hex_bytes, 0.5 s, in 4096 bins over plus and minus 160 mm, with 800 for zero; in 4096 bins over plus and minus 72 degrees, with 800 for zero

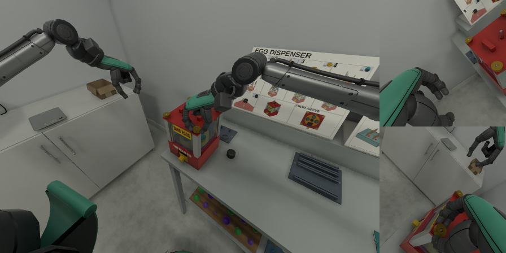R 9 283 320, -3 100 4, -88 -4 47, 22, tips 17 30 124, 24 65 125, 6 67 125, -10 40 58, -22 40 52. L -230 220 463, 1 100 0, -63 0 -78, 31, tips 15 -24 125, 24 -70 125, 6 -70 125, -10 -41 66, -22 -39 59. Base. Head 25 34. Camera 1307, -3 65 76, 100 5 0

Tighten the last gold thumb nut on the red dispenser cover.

7F87FE7FD7F28017BCC7A8097E98008027F67F37FF7EA7FA800800800800800800800800800800800800ACD800800800800800800800800800800800800800800800800800800800800
